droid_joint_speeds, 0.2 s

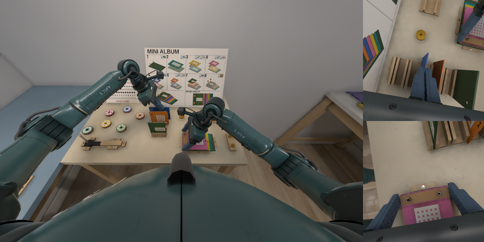R joints 35 23 -48 109 -122 90 -30, 394 -15 830, 1 44 -90, 100 -1 0, 88. L joints 60 30 -54 83 -100 87 -47, 528 98 895, 0 -44 -90, -100 1 -1, 1. Torso joints 370. Base. Head 0 50. Camera 107 0 1294, 64 0 -77, 0 -100 0

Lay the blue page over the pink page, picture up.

[0.00, 0.00, 0.00, 0.00, 0.00, 0.00, 0.00, 0.06, 0.00, 0.00, 0.00, 0.00, 0.00, 0.00, 0.00, 1.00, 0.000, 0.000, 0.000, 0.00, 0.00, 0.00]
